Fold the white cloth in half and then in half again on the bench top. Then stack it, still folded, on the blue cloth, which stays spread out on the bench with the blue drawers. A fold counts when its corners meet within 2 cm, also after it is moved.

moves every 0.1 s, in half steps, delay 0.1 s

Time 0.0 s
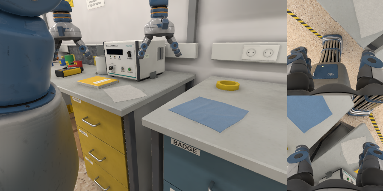C520 R515511402500600500400500491115t500428616i515570617m485570617e501410342 L429511406500600500600500509115t500572616i515429617m485429617e394413352

hold
R496502504500526500500t500505500i500494500m500494500
R489504509500564500500t500511500i500488500m500488500
R485506515500588500500t500511500
R483508519500594500500t500510499i500490499m500490499
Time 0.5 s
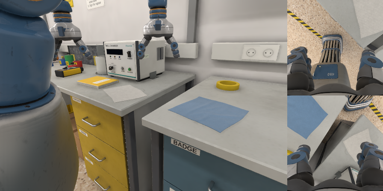C520 R513512404500600500405500531102t500437617i515561618m485561618e499410345 L429511406500600500600500509115t500572616i515429617m485429617e394413352

R481510521500596500500t500510499i500490499m500490499
R479512523500596500500t500511500i500489500m500489500 L500498498
R477512525500596500500t500511500i500488500m500488500
R472514526500596500500t500512500i500488500m500488500
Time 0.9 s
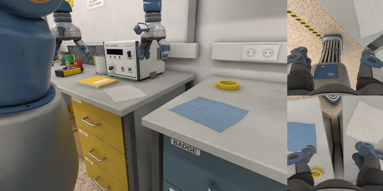C520 R508515409500600499449500586080t500448616i515550617m485550617e495412351 L429511406500600500600500509115t500572616i515429617m485429617e394413352

R470514530500596500500t500511500i500488500m500488500
R468516532500596500500t500502500i500499500m500499500
R466518534502596500500t500507499i500494499m500494499
R466518538502596500500t500502500i500497500m500497500
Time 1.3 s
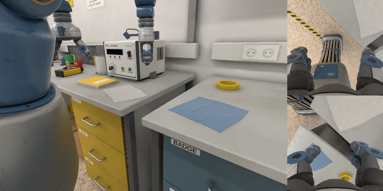C520 R501519417500600500519500598064t500456616i515542617m485542617e488414359 L429511406500600500600500509115t500572616i515429617m485429617e394413352

R466518538500596500500t500505500i500495500m500495500
R464518538500596500500t500506499i500495499m500495499
R464518538500594500500t500514497i500489498m500489498
R466518536500594500500t500503500i500498500m500498500
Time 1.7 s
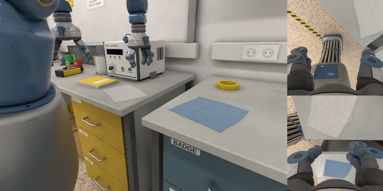C520 R493523425500600500579500561051t500463615i515536617m485536617e478419367 L429511406500600500600500509115t500572616i515429617m485429617e394413352

R466516534500596500500t500498501i500501501m500501501
R468516532500596500500i500504501m500504501
R472514528500596500500
R474514527502596500500t500498500
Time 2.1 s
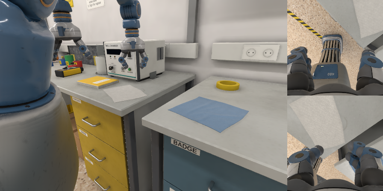C520 R487526432500600499600500493052t500462616i515537617m485537617e468425374 L429511406500600500600500509115t500572616i515429617m485429617e394413352

R477512525502596500500
R479510523500596500500
R481510521500594500500
R483510517500592500500
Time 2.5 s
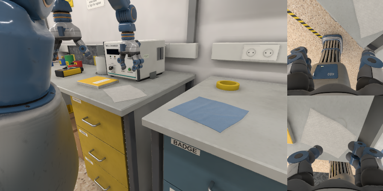C520 R482529438500600500570500429054t500461616i515537617m485537617e459431378 L429511406500600500600500509115t500572616i515429617m485429617e394413352

R485506515500568500500
R487506511500530500500
R492504508
hold
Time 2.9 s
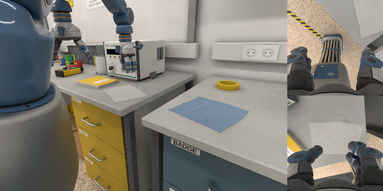C520 R479530440500600500545500411054t500461616i515537617m485537617e455434380 L429511406500600500600500509115t500572616i515429617m485429617e394413352

hold
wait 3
R500498498
hold
hold
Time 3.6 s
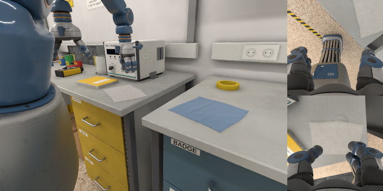C520 R479530440500600500546500411054t500461616i515537617m485537617e455434380 L429511406500600500600500509115t500572616i515429617m485429617e394413352

R500502498
R492520494
R485544489
R479562485
R479574485
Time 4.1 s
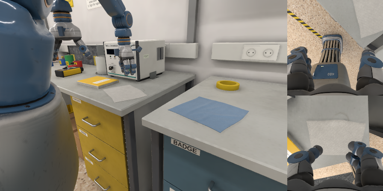C520 R477537439500600500546500411054t500461616i515537617m485537617e453437381 L429511406500600500600500509115t500572616i515429617m485429617e394413352

R483572487
R487564489
R492548494
R496532498
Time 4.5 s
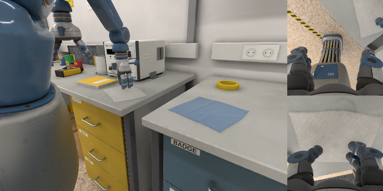C520 R473552436500600500546500411054t500461616i515537617m485537617e452445384 L429511406500600500600500509115t500572616i515429617m485429617e394413352

R498516498
hold
hold
hold
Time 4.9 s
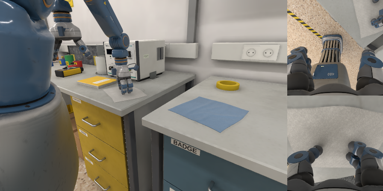C520 R473555436500600500546500411054t500461616i515537617m485537617e452446385 L429511406500600500600500509115t500572616i515429617m485429617e394413352

R500502500
R500506500
R500508500
R500506500
R500508498t500505500i500495500m500495500
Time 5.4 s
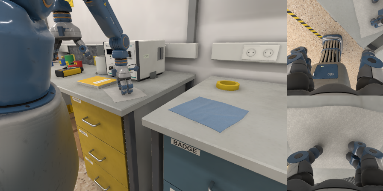C520 R473556436500600500546500411054t500461616i515537617m485537617e452447385 L429511406500600500600500509115t500572616i515429617m485429617e394413352

R500510498
hold
Rt500505500i500495500m500496500
Rt500505500i500496500m500496500
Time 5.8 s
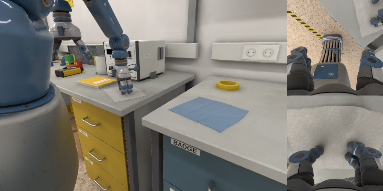C520 R473556436500600501546500411046t500464616i515533617m485533617e453447385 L428511406500600500600500509115t500572616i515429617m485429617e394413352

Rt500505500i500496500m500496500
R502508498t500505500i500496500m500496500
R502508498498502500500t500504500i500496500m500496500
Rt500504501i500496501m500496501
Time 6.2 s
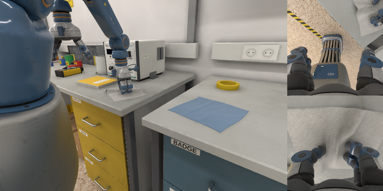C520 R473556436500600501546501411037t500470615i515529617m485529617e453447385 L428511406500600500600500509115t500572616i515429617m485429617e394413352

Rt500504501i500496501
Rt500504501i500496501m500496501
Rt500505500i500495500m500495500
Rt500505500i500495500m500495500
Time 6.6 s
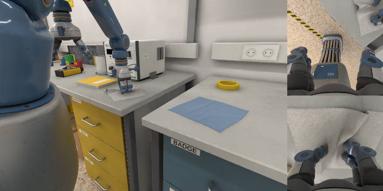C520 R473556436500600501545501411028t500474616i515525618m485525617e453447385 L428511406500600500600500509115t500572616i515429617m485429617e394413352

Rt500505500i500495500m500495500
Rt500504500i500495500m500495500
Rt500504500i500495500m500495500
Rt500504500i500495500m500495500
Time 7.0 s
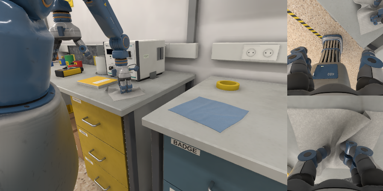C520 R473556436500600500545500411017t500480615i515519617m485520617e453447385 L428511406500600500600500509115t500572616i515429617m485429617e394413352

Ri500495500m500496500
Rt500503501i500496501m500496501
Rt500503501i500495503m500495502
Rt500503501i500495503m500495503
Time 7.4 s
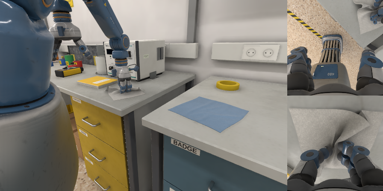C520 R473556436500600500545500411007t500484615i515513617m485514617e453447385 L428511406500600500600500509115t500572616i515429617m485429617e394413352

Rt500504500i500494501m500494502
Rt500505500m500495500
R498510500t500505500m500496500
Rt500505500i500499500
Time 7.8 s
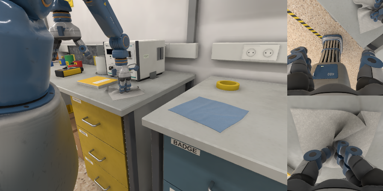C520 R473556436500600500545500411000t500488616i515506618m485506618e452447385 L428511406500600500600500509115t500572616i515429617m485429617e394413352

Rt500506499
Rt500502499
R500508498t500501499m500503502
Rt500500499i500502501
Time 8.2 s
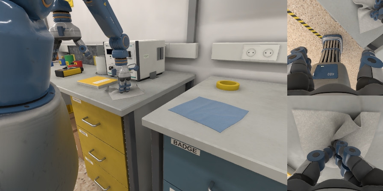C520 R473556436500600500545500411000t500489617i515506619m485506619e452447385 L429511406500600500600500509115t500572616i515429617m485429617e394413352

Rt500506497i500501500m500501500
Rt500509496i500498499m500498499
Rt500511494i500496498m500496498
hold
Rt500510494m501495498
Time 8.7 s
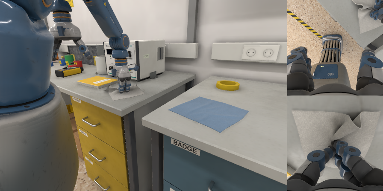C520 R473556436500600500545500411000t500491617i515506619m484506619e452447385 L428511406500600500600500509115t500572616i515429617m485429617e394413352

hold
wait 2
R500498498
R500488498
R500476500
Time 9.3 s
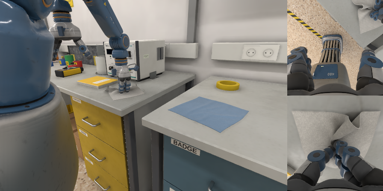C520 R473555436500600500545500411000t500492616i516507619m484507619e452446385 L429511406500600500600500509115t500572616i515429617m485429617e394413352

R500466498i499495497
R500464498
R500468500
R500482500
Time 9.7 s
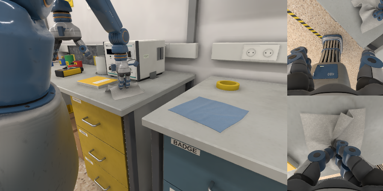C520 R473548436500600500545500411000t500492616i516508619m483507619e452441383 L429511406500600500600500509115t500572616i515429617m485429617e394413352

R500492500
hold
hold
hold
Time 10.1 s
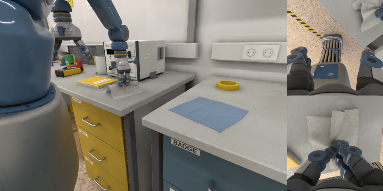C520 R473547436500600500545500411000t500493616i516508619m483507619e452441383 L429511406500600500600500509115t500572616i515429617m485429617e394413352

R496490508
R491480516500498500500
R489476519502498500500
R489478519504500500500
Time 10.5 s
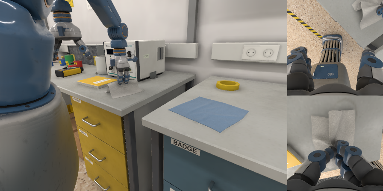C520 R472544439500600500546500411000t500493616i516508619m483507619e451440382 L429511406500600500600500509115t500572616i515429617m485429617e394413352

R491482520504500502500
R491484518504500502500
R495492510
hold
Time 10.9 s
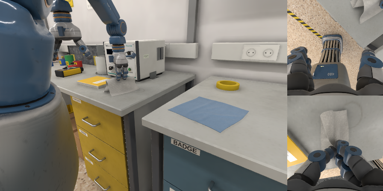C520 R470540443499600503546503411000t500493616i516508619m483507619e451440382 L429511406500600500600500509115t500572616i515429617m485429617e394413352

hold
hold
hold
hold
R498488502506500504500
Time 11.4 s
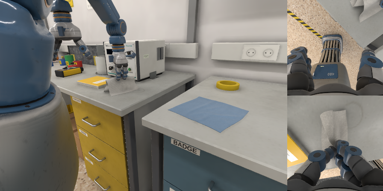C520 R470541443499600503546503411000t500493616i516508619m483507619e451440382 L429511406500600500600500509115t500572616i515429617m485429617e394413352

R498478504512500507500
R500476500519500511500
R505482490523500511500
R511488481523500513500
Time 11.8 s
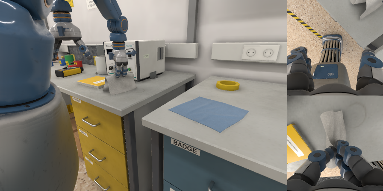C520 R470536442492598516545518413000t500493616i516508619m483507619e456432378 L428511406500600500600500509115t500572616i515429617m485429617e394413352

R511492477523500511500
R509494484516500507500
hold
hold
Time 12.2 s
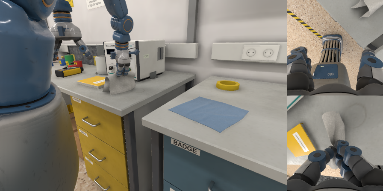C520 R472535439486595527544530415000t500493616i516508619m483507619e466426375 L429511406500600500600500509115t500572616i515429617m485429617e394413352

R498500500
hold
hold
hold
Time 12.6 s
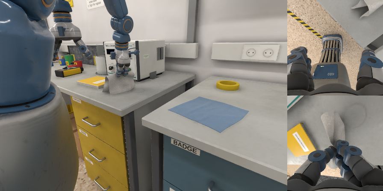C520 R472535439486595527544530415000t500493616i516508619m483507619e466426375 L429511406500600500600500509115t500572616i515429617m485429617e394413352

hold
hold
hold
R502498496
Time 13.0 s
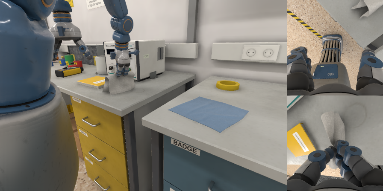C520 R472535439486595526544530415000t500493616i516508619m483507619e466426375 L429511406500600500600500509115t500572616i515429617m485429617e394413352

R511498487506500504500
R519496477511500511500
R526500469513500513500
R530506464513500513500
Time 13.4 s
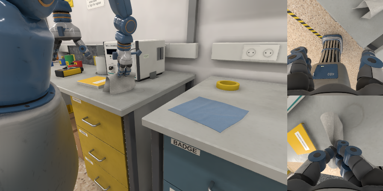C520 R475535435481592533542538417000t500493616i516508619m483507619e477423371 L429511406500600500600500509115t500572616i515429617m485429617e394413352

R530514462513500513500
R532522462515500511500
R532530462513500511500
R532534462512500509500
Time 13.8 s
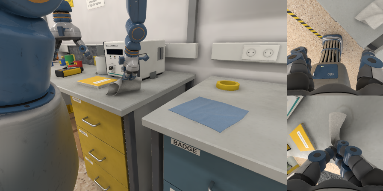C520 R482540427473587542538550422000t500493616i516508619m483507619e503428362 L429511406500600500600500509115t500572616i515429617m485429617e394413352

R528538466
R526540469502500502500
R519538475
R519534479
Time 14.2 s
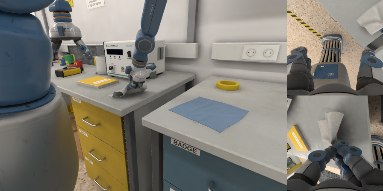C520 R487549420471585544537552423000t500493616i516508619m483507619e518438355 L428511406500600500600500509115t500572616i515429617m485429617e394413352

R517528481
R511522485
R504512492
hold
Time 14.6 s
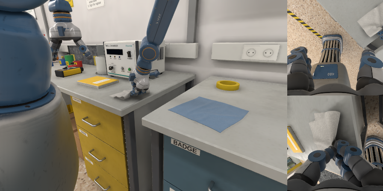C520 R490553417471585544537553423000t500493616i516508619m483507619e523444353 L429511406500600500600500509115t500572616i515429617m485429617e394413352

hold
hold
R500496500i499494497
Rt500501498i499499500m502500500
R500496498t500487501i499510500m502511500
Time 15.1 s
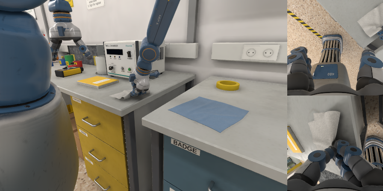C520 R490553417471585544537553423000t500493616i516508619m483507619e523443353 L429511406500600500600500509115t500572616i515429617m485429617e394413352

R500498498t500481500i499517499m502518499
Rt500481501i499519498m502520499
Rt500486500
Ri500510499m500510499
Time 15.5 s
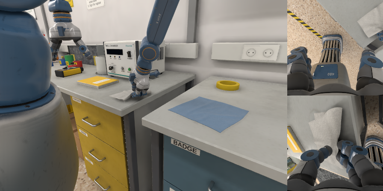C520 R490553417471585544537553423020t500477616i515520618m485519618e523443353 L429511406500600500600500509115t500572616i515429617m485429617e394413352

hold
hold
R502494496t500498500i500502500m500502500
R504486492t500499500
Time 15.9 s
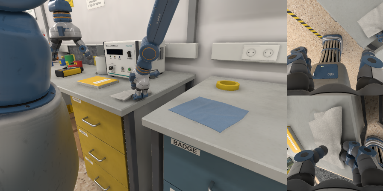C520 R490553417471585544537553423032t500472616i515526617m485526617e523443352 L429511406500600500600500509115t500572616i515429617m485429617e394413352

R507482490500492500500
R506480492498480498500
R504478498496456496500e433454544
R504476500492432494500e427464550
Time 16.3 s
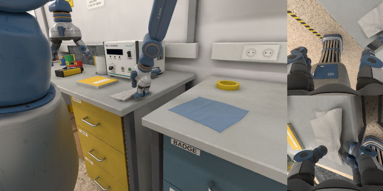C520 R491549416467585540546552428034t500471616i515527617m485527617e515435356 L429511406500600500600500509115t500572616i515429617m485429617e394413352

R506474502491416489500e435482548
R507474510493410488500e445500547
R503480522495406486500e455518548
R498488532497404484500e459532550
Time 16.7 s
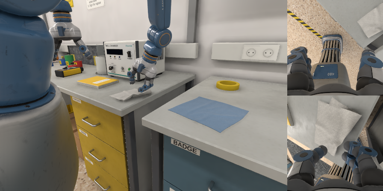C520 R493544418458590511584543468034t500471616i515527617m485527617e503434367 L429511406500600500600500509115t500572616i515429617m485429617e394413352

R494492538501404486500e459538548
R494494540503404486500e459540544
R494494540505404486500
R494494540509404488500
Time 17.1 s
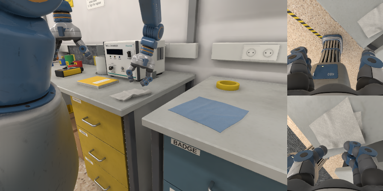C520 R492542426471594485588533534034t500471616i515527617m485527617e494443376 L429511406500600500600500509115t500572616i515429617m485429617e394413352

R492494538511406491500
R494494536513406491500
R494494532514404493500
R494496528514404497500
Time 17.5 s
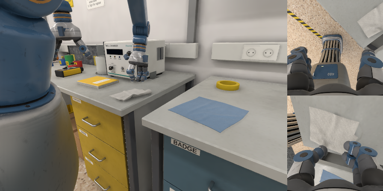C520 R491541434492597479544523587034t500471616i515527617m485527617e488446381 L429511406500600500600500509115t500572616i515429617m485429617e394413352

R497496526514406499500
R497496524516406501500
R497494522516404505500
R499496518514404507500
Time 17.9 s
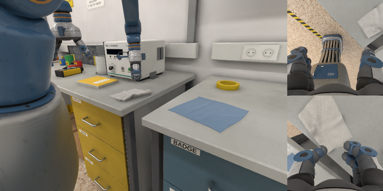C520 R490540440504599489475512596034t500471616i515527617m485527617e488445380 L429511406500600500600500509115t500572616i515429617m485429617e394413352

R499496516512404509500
R499496514509404511500
R499498510506430508500
R500500504502468504500
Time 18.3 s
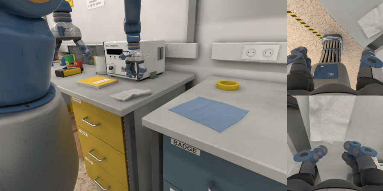C520 R489539444501600499418501557034t500471616i515527617m485527617e493445378 L429511406500600500600500509115t500572616i515429617m485429617e394413352

hold
hold
R500502498
R502522502502498502500
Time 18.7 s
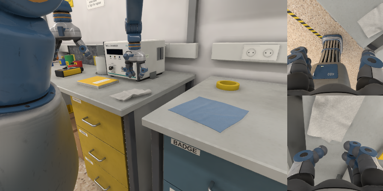C520 R489539444500600500414500551034t500471616i515527617m485527617e493445378 L429511406500600500600500509115t500572616i515429617m485429617e394413352

R502546504504492504500
R502558506504490504500
R502558506504492504500
R502548502502494502500
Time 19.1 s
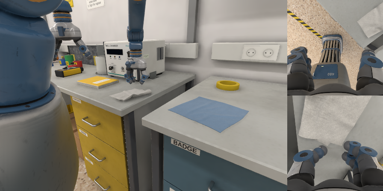C520 R490551445497600502411496546034t500471616i515527617m485527617e495453380 L429511406500600500600500509115t500572616i515429617m485429617e394413352

R500534500
R500518500
hold
hold
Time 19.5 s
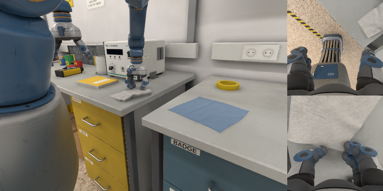C520 R490556445497600502410496544033t500472616i515527617m485527617e495457381 L429511406500600500600500509115t500572616i515429617m485429617e394413352

hold
R500502500
R500504500t500499500
hold
Rt500502500i500497500m500497500
Rt500504500i500495500m500495500
Ri500495500
R498504498t500504501i500495500m500495500
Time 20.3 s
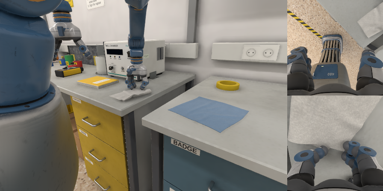C520 R490556445497600502410497544027t500475615i515524618m485524618e494457381 L429511406500600500600500509115t500572616i515429617m485429617e394413352

Rt500504501i500495500m500495500
Rt500504501i500495500
Rt500501499i500498499m500498499
Rt500503498i500496498m500496498
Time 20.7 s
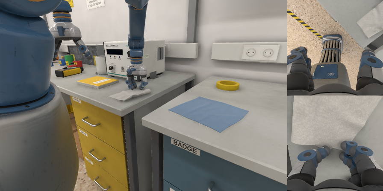C520 R490556445497600502410497544018t500479616i515520618m485520618e494457381 L429511406500600500600500509115t500572616i515429617m485429617e394413352

Rt500501500i500498500m500499500
R500504500t500503499i500497499m500497499
Rt500505498i500496498m500496498
Rt500505498i500495498m500495498
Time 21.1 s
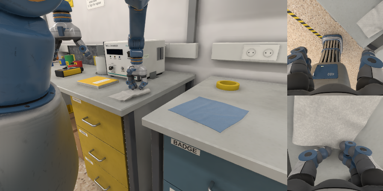C520 R490556445497600502410497544013t500482614i515517616m485518616e495458381 L429511406500600500600500509115t500572616i515429617m485429617e394413352

Ri500496498
hold
hold
Rt500499501
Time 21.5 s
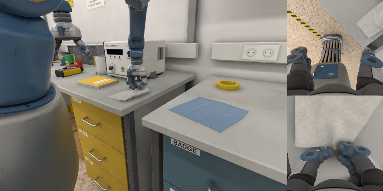C520 R490557445497600502410496544006t500486612i515514615m485514615e495458381 L429511406500600500600500509115t500572616i515429617m485429617e394413352

Ri500501500m500501500
R500492500t500498501i500501501m500501501
R500478500t500496502i500503502m500503502
R500466498t500494502i500506502m500505502
R500460498t500494503i500506502m500506502
